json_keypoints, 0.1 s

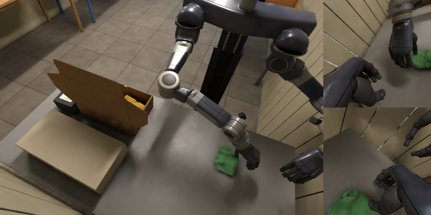R 434 223 869, 0 0 -100, 3 100 0, 37, tips 15 21 124, 21 73 125, 4 73 125, -12 74 121, -28 76 109. L 461 360 963, 7 -6 -100, -76 64 -9, 24, tips 15 -27 124, 21 -66 126, 4 -67 125, -13 -67 121, -27 -69 110. Base. Camera 858 -24 1642, -55 -21 -81, -40 92 4
{"right": {"points": [434.7, 223.4, 989.0, 433.7, 194.5, 869.1, 435.2, 251.6, 868.9], "thumb": [14.7, 20.9, 124.2], "index": [20.8, 72.8, 125.2], "middle": [4.0, 73.2, 125.3], "ring": [-12.4, 73.5, 121.2], "little": [-28.0, 75.6, 109.0]}, "left": {"points": [453.4, 366.7, 1082.3, 444.5, 374.1, 960.9, 478.2, 345.4, 964.7], "thumb": [15.3, -26.9, 124.1], "index": [21.0, -66.1, 125.7], "middle": [4.4, -66.5, 125.4], "ring": [-13.0, -66.7, 121.2], "little": [-27.4, -68.8, 109.6]}, "base": [0.0, 0.0, 0.000]}

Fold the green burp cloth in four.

{"right": {"points": [434.3, 220.8, 970.2, 433.4, 190.0, 850.3, 434.4, 250.6, 850.1], "thumb": [14.8, 18.9, 124.1], "index": [20.7, 74.5, 125.2], "middle": [4.0, 75.1, 125.3], "ring": [-12.4, 75.4, 121.1], "little": [-27.9, 77.1, 108.9]}, "left": {"points": [453.6, 366.6, 1082.3, 444.6, 374.1, 960.8, 478.3, 345.4, 964.6], "thumb": [15.3, -27.0, 124.1], "index": [21.0, -66.9, 125.7], "middle": [3.7, -66.9, 125.9], "ring": [-13.0, -66.8, 121.2], "little": [-27.4, -68.9, 109.6]}, "base": [-0.2, 0.0, 0.000]}
